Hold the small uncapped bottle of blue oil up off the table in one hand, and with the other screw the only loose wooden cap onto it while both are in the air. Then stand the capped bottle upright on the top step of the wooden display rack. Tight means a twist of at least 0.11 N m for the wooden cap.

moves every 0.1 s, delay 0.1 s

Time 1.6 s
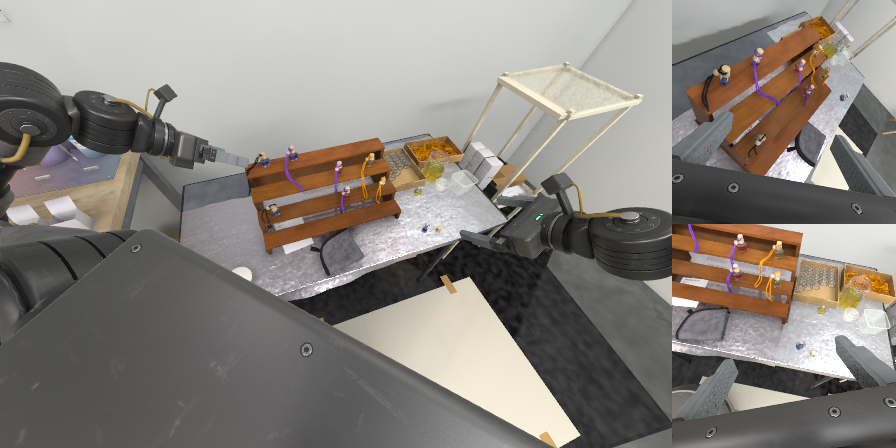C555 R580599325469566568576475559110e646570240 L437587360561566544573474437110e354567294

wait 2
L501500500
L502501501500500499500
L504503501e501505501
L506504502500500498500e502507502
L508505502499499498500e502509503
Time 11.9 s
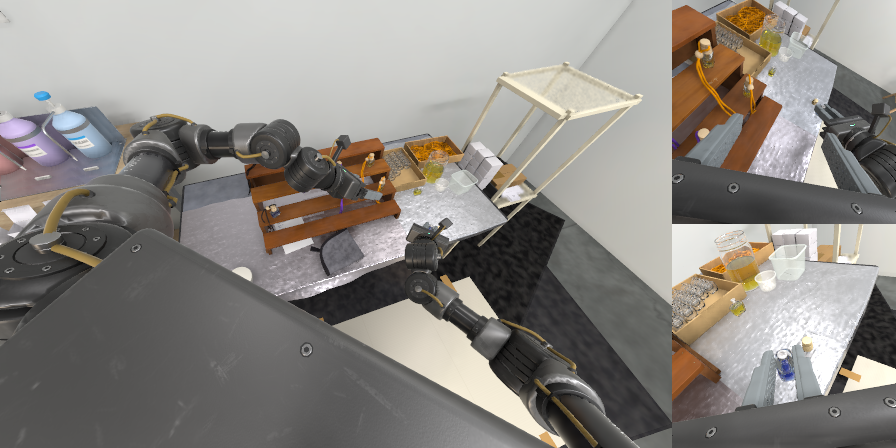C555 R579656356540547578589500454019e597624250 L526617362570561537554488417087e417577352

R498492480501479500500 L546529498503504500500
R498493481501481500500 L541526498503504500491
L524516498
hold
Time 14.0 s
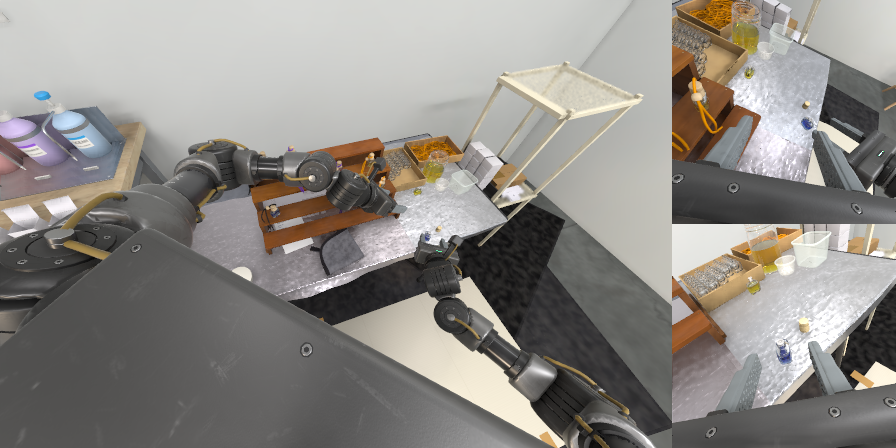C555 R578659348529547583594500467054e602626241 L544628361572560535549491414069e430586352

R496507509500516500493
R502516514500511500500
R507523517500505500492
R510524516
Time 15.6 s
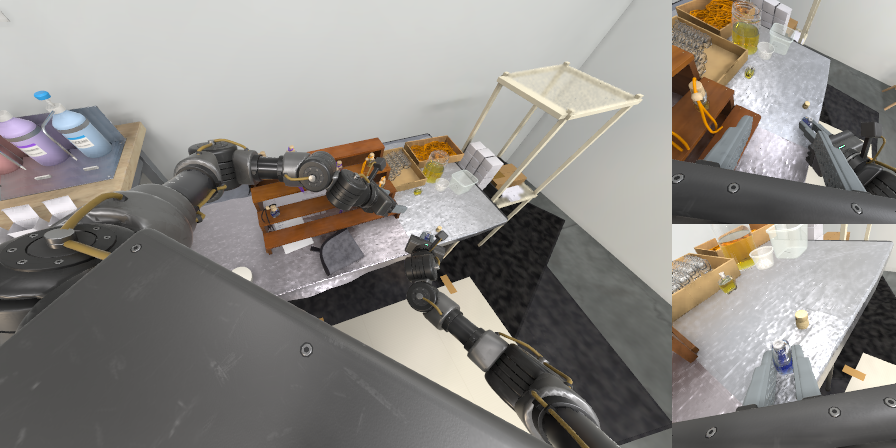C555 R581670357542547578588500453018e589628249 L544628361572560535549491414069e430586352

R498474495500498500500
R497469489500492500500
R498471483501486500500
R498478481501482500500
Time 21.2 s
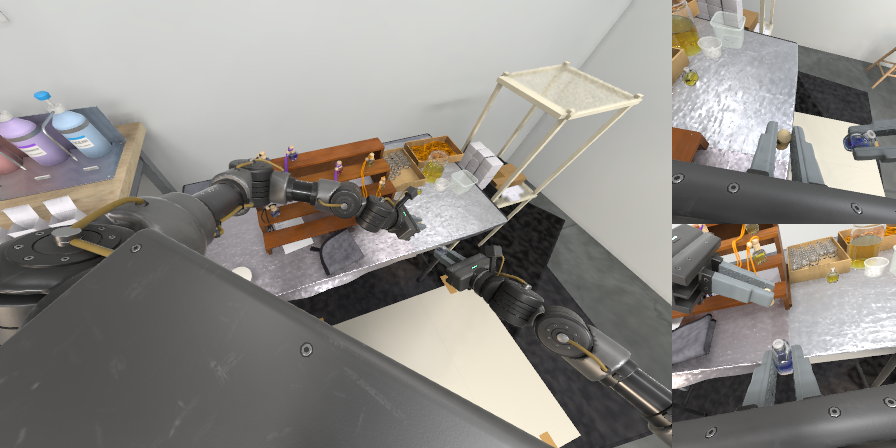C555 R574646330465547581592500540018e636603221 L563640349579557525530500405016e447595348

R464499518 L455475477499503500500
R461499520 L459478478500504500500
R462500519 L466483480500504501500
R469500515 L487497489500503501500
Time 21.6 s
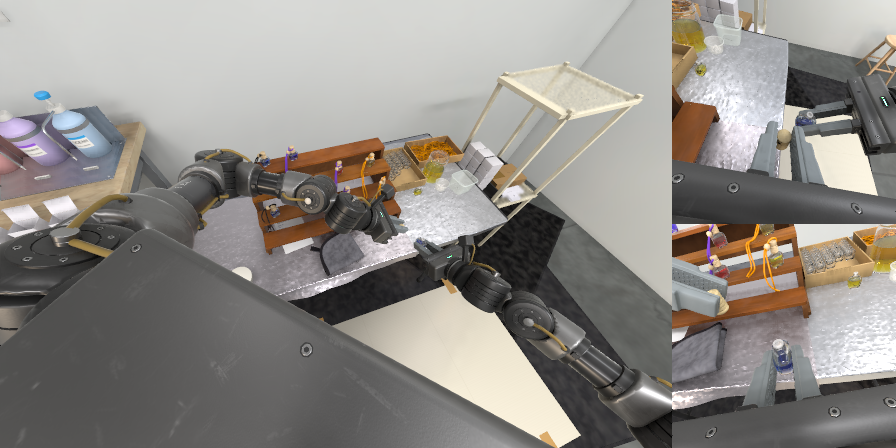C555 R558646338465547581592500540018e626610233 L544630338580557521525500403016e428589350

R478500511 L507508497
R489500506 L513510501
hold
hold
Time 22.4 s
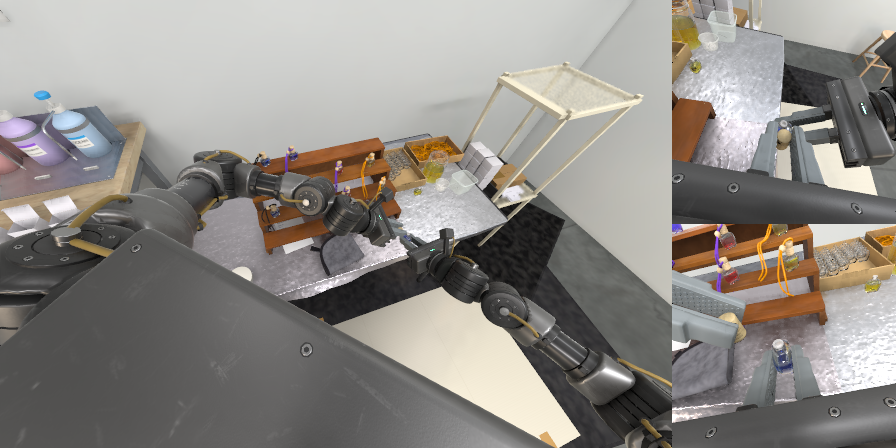C555 R552646341465547581592500540018e622613238 L547632338580557519524500403016e430591349

L521504504e520501502
L519504504e518500502
L512504502
L505504501
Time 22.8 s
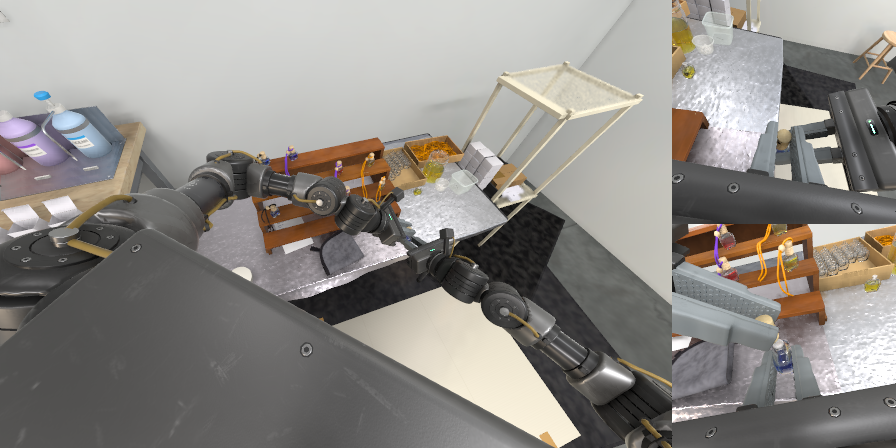C555 R552646341465547581592500540018e622613238 L554634340579558519524500403016e437591350

L501504500
L500504500
L500505500
L500507500
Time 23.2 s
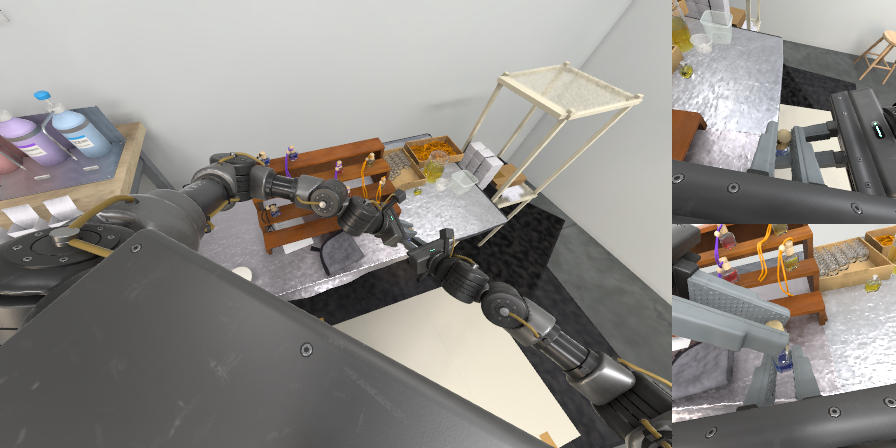C555 R552646341465547581592500540018e622613238 L555636340580557519524500403016e438593349

L500506500
hold
hold
R499499500500492500500 L500501499500508500500
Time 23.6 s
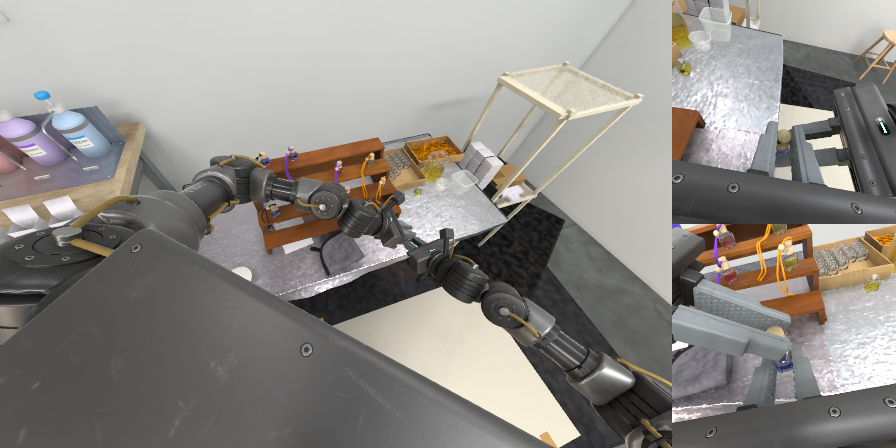C555 R552647341465547581592500540018e622613238 L555637340580557519523500403016e437594349

R499499500500484500500 L500501499500516500500
R499498500500480500500 L501500499500520500500
R499499499500480500500 L500501498500520501500
R499498499500480500500 L500500498500520501500
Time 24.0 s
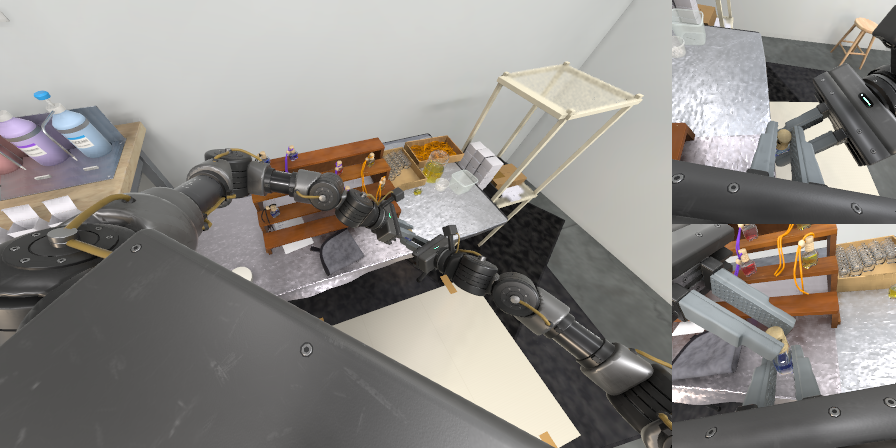C555 R552647341446547570579500561018e627606241 L555637339582557499499500400016e436589351

R499498498500480500500 L500500498500519500500
R499498499499480500500 L500500498501519500500
R499499499499480500500 L499501499501520501500
R499499499500481500500 L500500499500520501500
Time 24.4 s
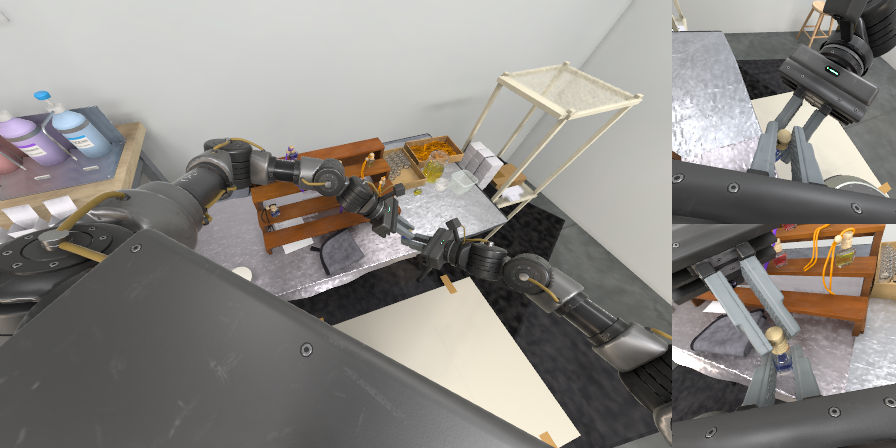C555 R551646340431547555562500578018e628601247 L554637339580557480475500403016e437585353

R499499499500481500500 L500501499500520501500
R500499499500480500500 L500501499501519500500
R499499499500479500500 L499500499501520500500
R499500499500480500500 L499501499500520500500
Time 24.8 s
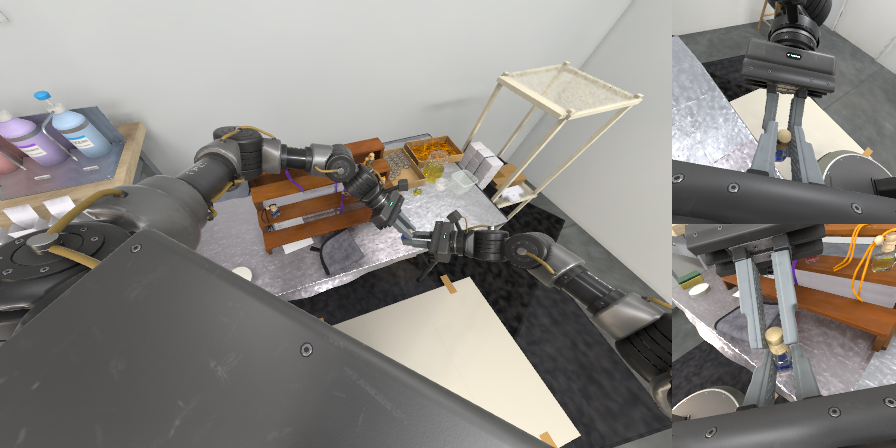C555 R551646340418547534538500592018e626594257 L554637338571557459449500414016e444580355

R500500499499481500500 L499501499500520500500
R500500499499480500500 L500501499500519500500
R500500499500480500500 L500501499500519500500
R499500499500481500500 L499501499500519500500
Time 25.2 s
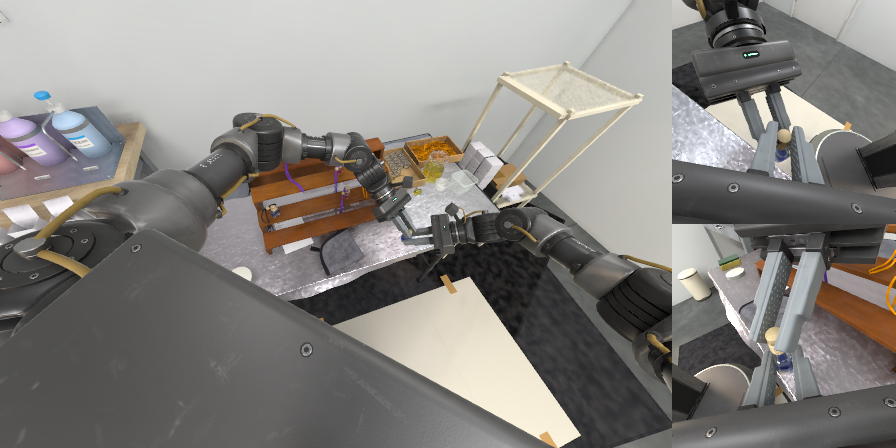C555 R551646339412547507507500600018e616582275 L554637338554557438425500434016e460571356

R499500499500481500500e462477538 L499501499501520500500
R500500499500481500500 L499501499501519500500
R501500499500481499500e457487529 L500500499500518500510
R501500499500488499500 L500501500500512500500
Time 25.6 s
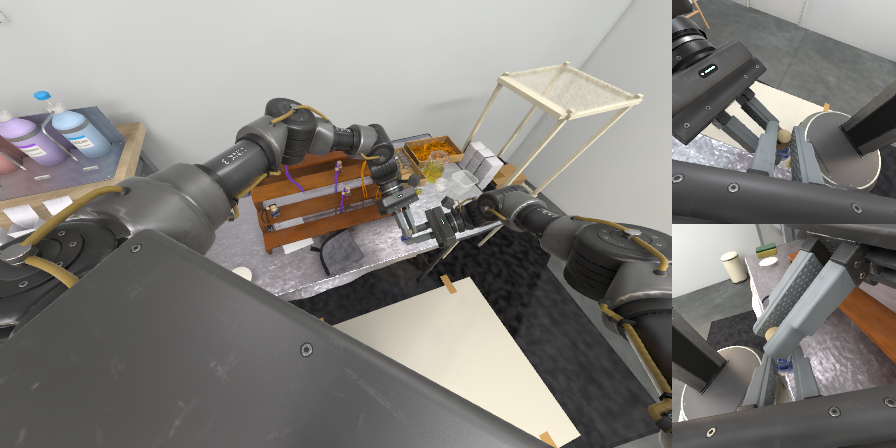C555 R551646339413547483481500598018e600575289 L553637337536557426410500456016e478564352

hold
R500501499
R499501499500501500500 L500500499500499499500
R499501500500507500500 L500499499500492500500
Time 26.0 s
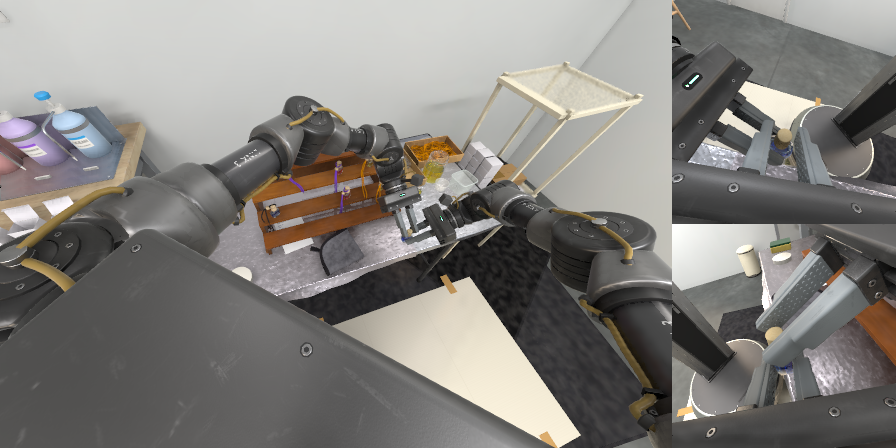C555 R551646339414547480477500597018e598575290 L553638337533557425408500460026e482564351

R499501500499515500500 L500498500500485500500
R500500500500519500500 L501497501500481500500
R501499500500520500500 L501498501500480500500
R501499501500520500500 L501499501500480500500
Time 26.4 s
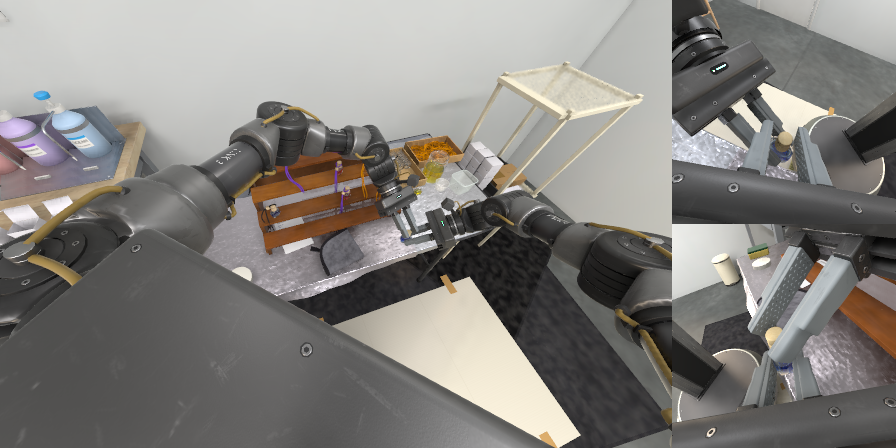C555 R551647339412547497496500600018e609576283 L554637337547557433418500443026e470567355

R501499502500520500500 L501499501500480500500
R500499502501520500500 L501499501500480499500
R501499501501520500500 L500499501500480499500
R501499500500520501500 L500500501500480500500
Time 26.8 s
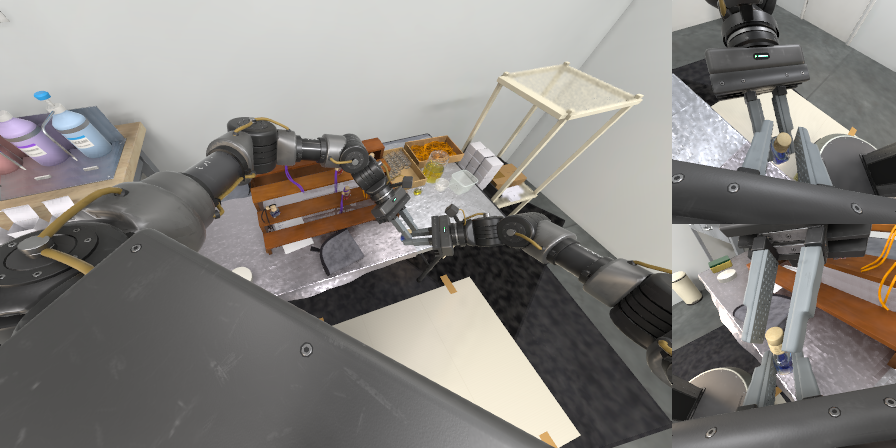C555 R551647340415548521524500597018e622584269 L554637338564557449437500422026e453575356

R501499500500520501500 L501500501500480500500
R500500501500520500500 L501500501500480500500
R500500501501520500500 L500500502500481499500
R500500501501520500500 L500500501500481499500
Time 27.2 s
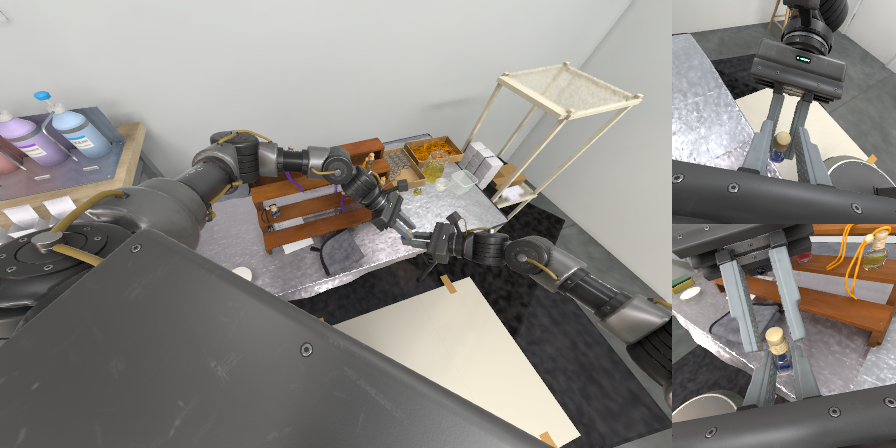C555 R551646340424548544550500587018e628592256 L554637338575558469462500408026e442582355

R500500500500520500500 L500500501500480500500
R501500500500520500500 L500500501500480500500
R501500500500519500500 L500500501500481500500
R501500501500519500500 L501500501500481500500
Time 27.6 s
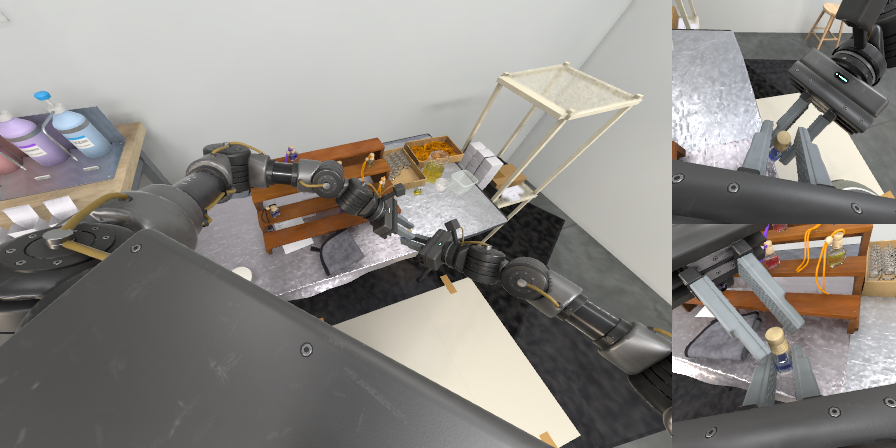C555 R551646340439547564572500569018e629599247 L554637339581557491489500401026e436587352

R500500501501520500500 L501500501500480500500
R500500500501520500500 L500501501500480500500
R501499500500518500500 L500502501500482499500
R501499500500512500500 L500502501501488500500
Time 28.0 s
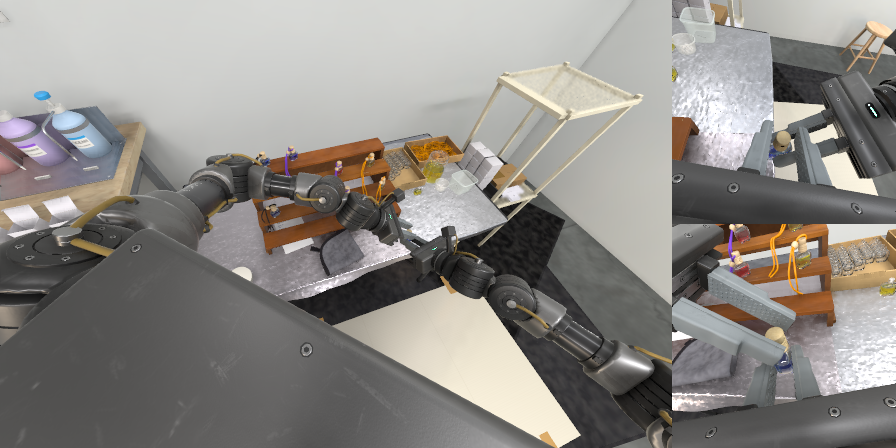C555 R552646341459547578588500547018e626606242 L554637340581557513516500401026e436593349

hold
L500499500500499500500
L500500499500500500474
R499500500
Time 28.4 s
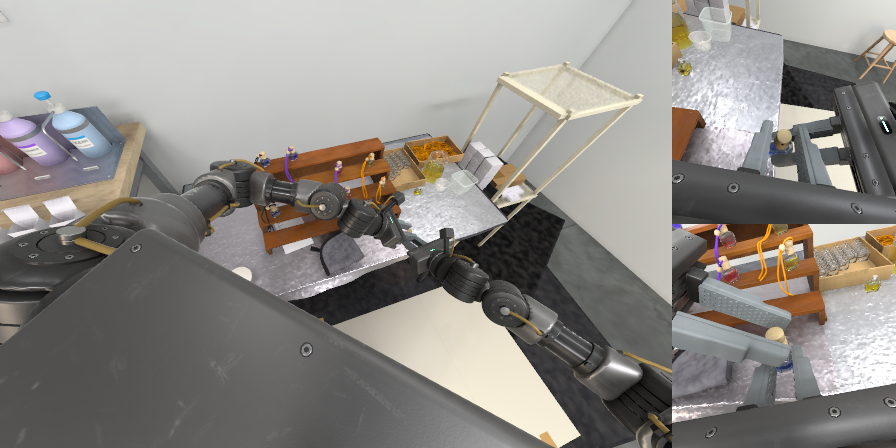C555 R552646341465547581592500540018e624609240 L554637340580557519523500403026e437596347

L500500500
hold
R500500500500499500500 L500500500500502500500
R499500500500492500500 L500500499500508500500
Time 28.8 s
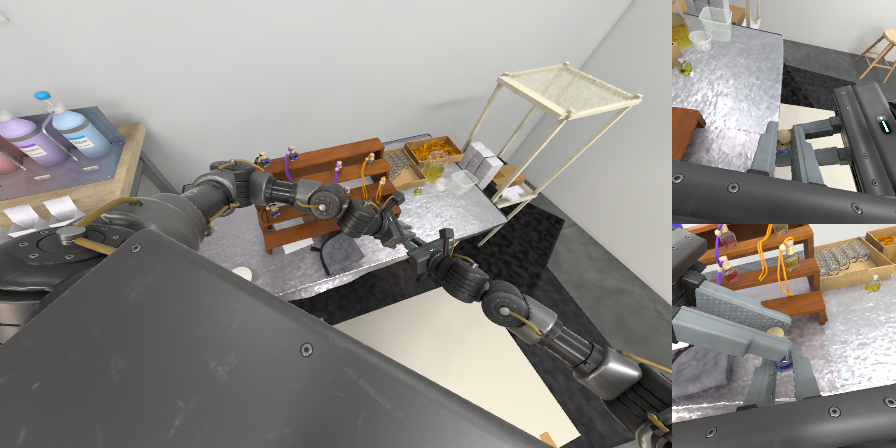C555 R552646341464547581591500541018e624609240 L554638340580557519523500403016e437596348

R499500500500485500500 L501500499500515500500
R499500500500481500500 L501500499500519500500
R498500499499480500500 L500500498500520500500
R498499499499480500500 L500499498500519500500
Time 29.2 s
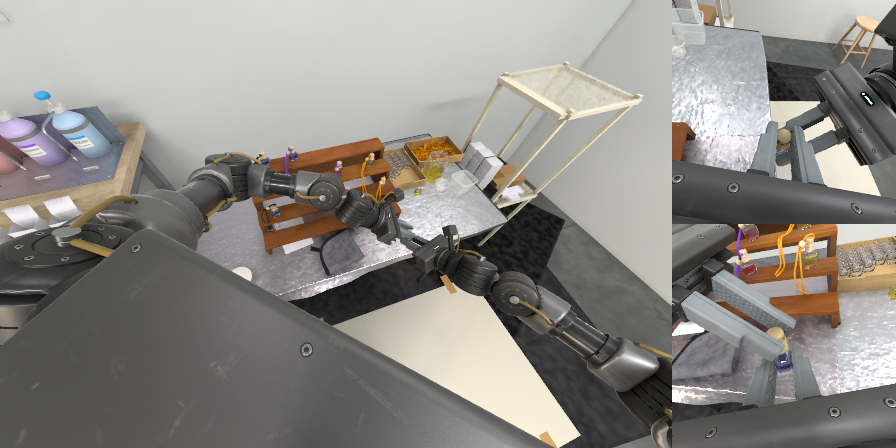C555 R551647341449547572581500558018e627604242 L554638339582557502502500400016e435592349

R499499499500480500500 L500499498500519500500
R499499499500480500500 L500499498500520500500
R499500499499481500500 L500500498500520500500
R499500499499481500500 L500500499500520501500
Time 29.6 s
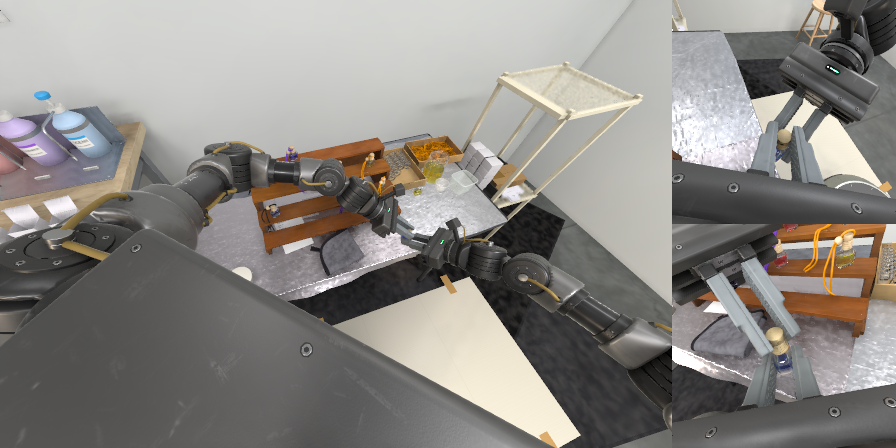C555 R551646340431547555562500579018e629597248 L554638339580557479475500403016e437587352

R499500499500480500500 L500500499500520501500
R499500499500480500500 L500500499500519500500
R499500499500480499500 L499500499500519500500
R499500499500480499500 L499500499500519500500
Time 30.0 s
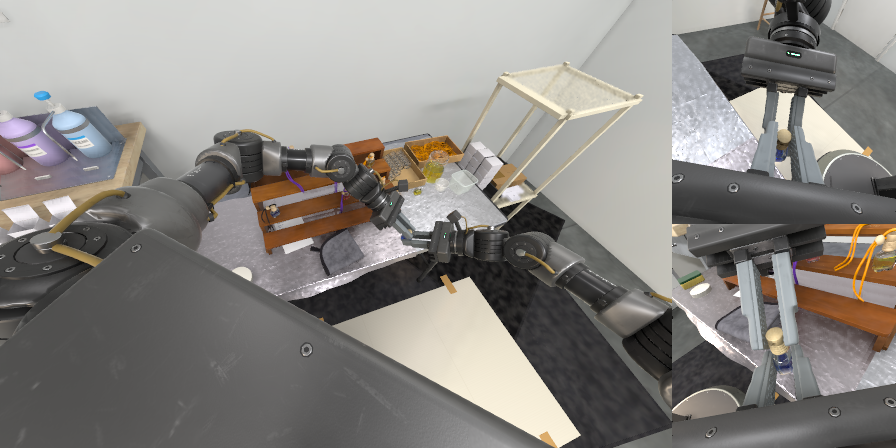C555 R551646340417547531535500594018e626589261 L554638338569557456446500416016e446580355

R499500500500480500500 L499500499500520500500
R499501499500480500500 L500501499500520500500
R500501499500481500500 L500501499500520500500
R499501499500481500500 L499501499500519500500
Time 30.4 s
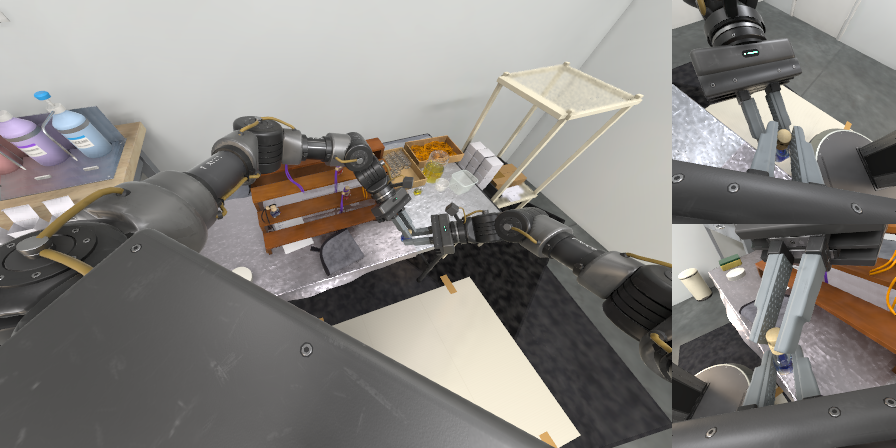C555 R551646339412547507508500600018e617581275 L554638337554557438425500434016e460573356

R499501499500481499500 L499501499500519500500
R499501500500481499500e457484535 L499501500500519500500
R500501500500481499500 L499501500500518500500
R500500500500488499500 L500500500500512499500
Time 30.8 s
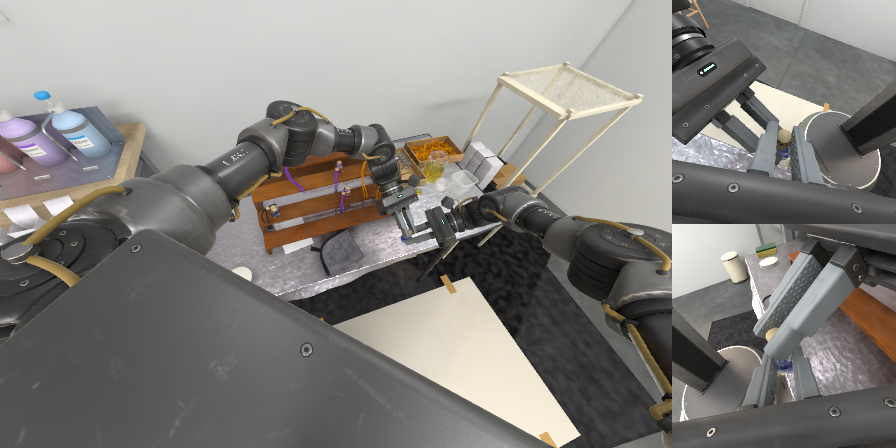C555 R551646339413547486484500599018e605575286 L553638337538557427411500454016e474567353

R500500500500495500500
R499501499
hold
hold
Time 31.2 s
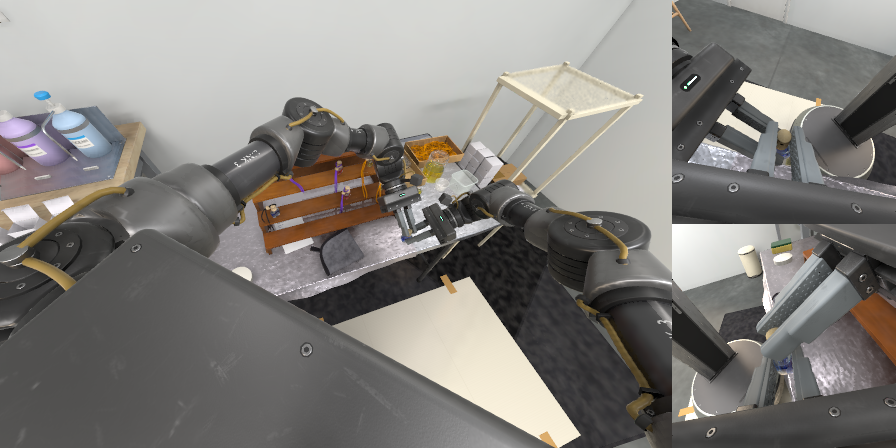C555 R551646339414547479476500597018e597575291 L553637337533557425408500460016e482564351

L501501500500500500510
hold
hold
hold
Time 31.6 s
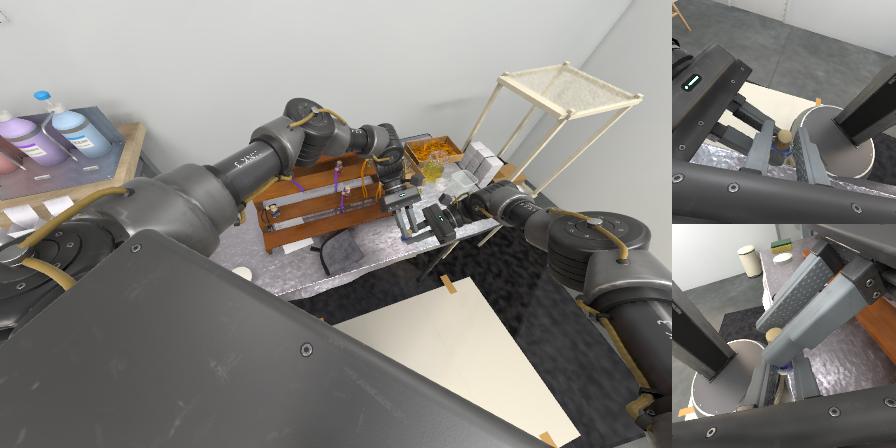C555 R551646339414547479476500597018e597575291 L553638337533557425408500461026e483564350

R500501500500504500500 L500499499500495500500
R500501500500512500500 L500498499500488500500
R500500500500518500500e548504471 L500498501500483500500
R501499501500520500500 L500498501500481500500
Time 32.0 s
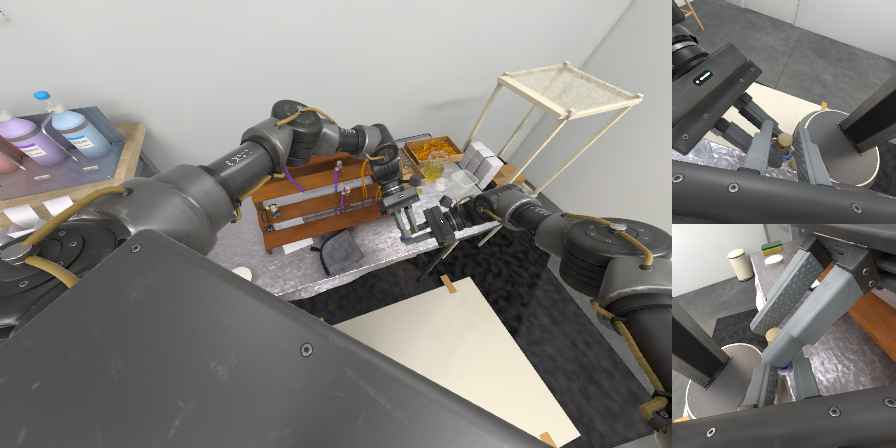C555 R550647339412547491490501599018e607576285 L554637337543557430414500448026e472568354

R501498501501520500500 L501498501500480500500e454516509
R501499501501520500500 L501499501500480500500
R501498501500520500500 L501499502500480500500
R501499501500520500500 L500500501500480500500
